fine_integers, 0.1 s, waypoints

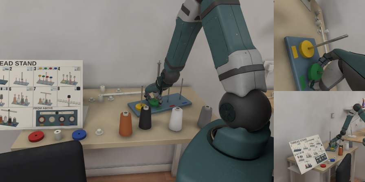R 474 -260 821, -3 -37 -93, 100 -9 0, 50, tips 16 16 124, 24 81 125, 6 81 126. Base. Camera 22 497 1309, 54 -72 -44, -79 -61 3
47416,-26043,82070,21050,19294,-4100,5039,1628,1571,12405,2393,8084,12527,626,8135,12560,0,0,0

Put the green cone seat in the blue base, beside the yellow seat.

47405,-26050,81354,21058,19294,-4083,3626,1523,2343,12332,2351,7721,12512,619,7817,12425,49,-1,0
